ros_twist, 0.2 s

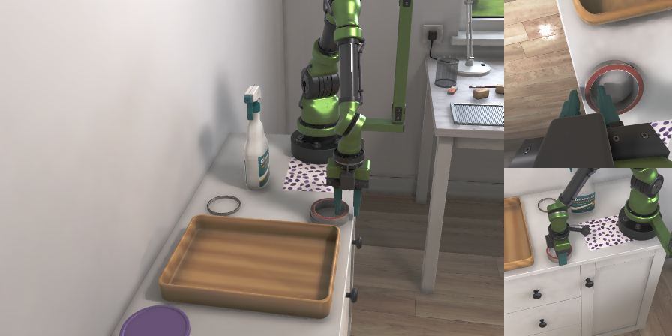R 339 104 827, 0 0 -100, 0 -100 0, 32. Camera 1457 169 1558, -85 -22 -48, -22 97 -6

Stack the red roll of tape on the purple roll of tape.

twist: {linear: {x: 0.001, y: -0.002, z: 0.060}, angular: {x: 0.00, y: 0.00, z: 0.00}}
gripper: {position: 0.053}
